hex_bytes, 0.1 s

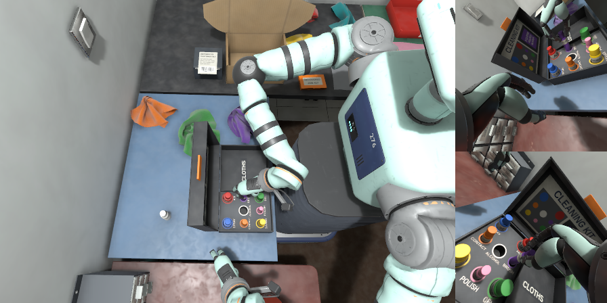R 69 770 173, -2 100 -3, -100 -2 -1, 9, tips 13 27 105, 18 47 105, 3 49 105. L 7 739 -26, -1 100 0, 58 1 -82, 40, tips 13 -13 105, 18 -66 106, 3 -66 105. Base. Camera 870, 2 92 39, 100 -2 0

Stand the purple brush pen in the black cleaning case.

7FD7FE80F800800800EC78047EA8038008008008008008008008008008008008007E8800800800800800800800800800800800800
